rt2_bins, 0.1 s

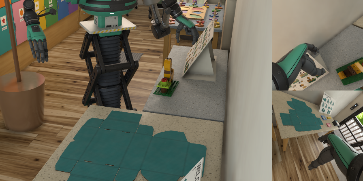R 330 -461 266, 0 0 -100, 100 0 0, 96, tips 15 -12 123, 21 106 124, 4 106 125, -13 107 122, -28 104 102. L 364 284 246, 2 0 -100, -69 -72 -1, 66, tips 15 -6 124, 24 -87 126, 6 -87 125, -10 -40 66, -21 -39 59. Base. Camera 1891 -763 843, -81 40 -44, 44 90 2

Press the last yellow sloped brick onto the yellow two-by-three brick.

1 128 128 128 128 128 128 0 128 128 128 128 128 128 128 128 128 128 128 128 128 128 128 128 128 128 128 128 128 78 128 128 128 128 128 128 128 128 128 128 128 128 128 128 128 128 128 128
